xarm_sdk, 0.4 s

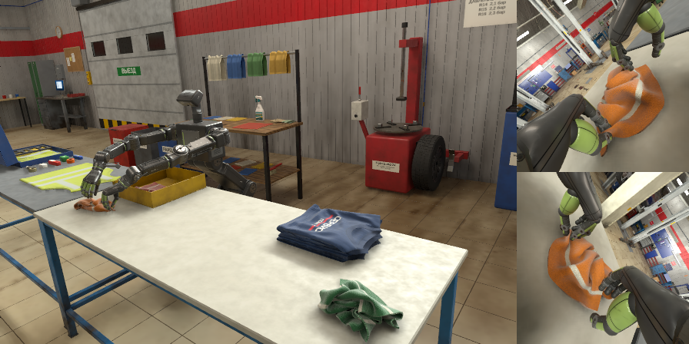R 748 -130 51, 21 -17 -96, 82 57 8, 43, tips 15 18 124, 22 76 126, 4 76 126, -12 76 122, -28 78 109. L 763 42 22, 22 -14 -97, -81 53 -26, 2, tips 15 -33 124, 21 -49 125, 9 -51 127, -12 -47 122, -27 -49 109. Base. Camera 1745 1848 729, -75 -60 -29, -61 79 -6
right.set_servo_cartesian([748.1, -130.2, 51.5, 175.4, 15.2, 123.5])
right.set_gripper_position(384)
right.move_thumb(15.2, 17.7, 124.0)
right.move_index(21.6, 76.2, 125.9)
right.move_middle(4.0, 75.9, 125.8)
right.move_ring(-12.3, 76.1, 121.8)
right.move_little(-27.6, 78.2, 109.1)
left.set_servo_cartesian([762.6, 42.4, 21.7, -165.0, 0.3, -123.1])
left.set_gripper_position(14)
left.move_thumb(15.3, -33.4, 124.1)
left.move_index(21.5, -49.1, 125.3)
left.move_middle(8.7, -50.7, 126.5)
left.move_ring(-12.3, -47.1, 121.8)
left.move_little(-27.2, -49.1, 108.9)
base.move(0.0, 0.0, 0.0)

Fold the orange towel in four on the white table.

right.set_servo_cartesian([748.7, -129.9, 43.5, 175.4, 15.2, 123.5])
right.set_gripper_position(385)
right.move_thumb(15.0, 17.2, 124.5)
right.move_index(21.5, 76.5, 126.0)
right.move_middle(4.0, 75.8, 125.8)
right.move_ring(-12.4, 75.9, 121.3)
right.move_little(-27.5, 78.4, 109.1)
left.set_servo_cartesian([762.2, 42.7, 19.2, -165.1, 0.2, -123.1])
left.set_gripper_position(0)
left.move_thumb(19.2, -69.4, 106.3)
left.move_index(18.3, -27.7, 114.7)
left.move_middle(4.7, -38.1, 120.0)
left.move_ring(-12.3, -47.6, 121.7)
left.move_little(-27.2, -49.0, 108.9)
base.move(0.0, 0.1, 0.0)
